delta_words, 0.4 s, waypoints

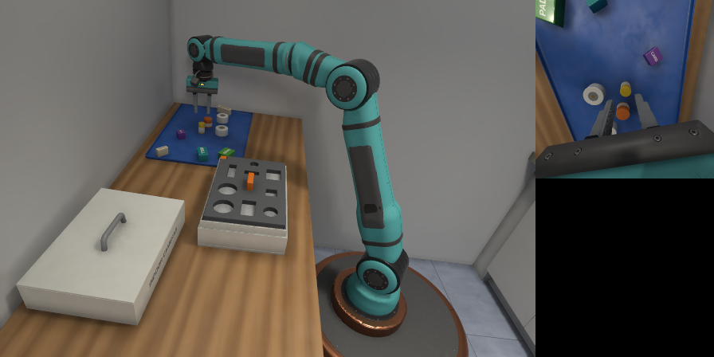R -189 521 1203, 0 100 0, -100 0 -8, 36. Base. Camera 1442, 7 55 83, 99 -12 0

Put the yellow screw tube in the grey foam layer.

R left 1 down 56 tipaway 0 B500500500
